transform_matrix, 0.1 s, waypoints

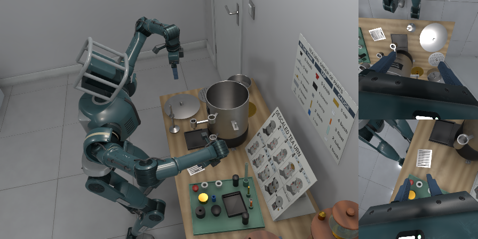R 461 -210 193, -35 40 -85, 74 67 1, 43. L 350 221 379, 0 0 -100, 0 100 0, 110. Base. Camera 518 -1146 1432, -10 69 -71, 99 2 -11
right matrix: -0.571 0.742 -0.352 0.461 0.627 0.671 0.396 -0.210 0.530 0.005 -0.848 0.193; gripper: 0.043
left matrix: -1.000 0.003 0.001 0.350 0.003 1.000 0.000 0.221 -0.001 0.000 -1.000 0.379; gripper: 0.110
base: 0.000 0.000 0.000

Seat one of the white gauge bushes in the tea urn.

right matrix: -0.152 0.973 -0.173 0.520 0.612 0.230 0.757 -0.225 0.776 0.009 -0.630 0.080
left matrix: -1.000 -0.002 -0.001 0.350 -0.002 1.000 -0.002 0.220 0.001 -0.002 -1.000 0.379
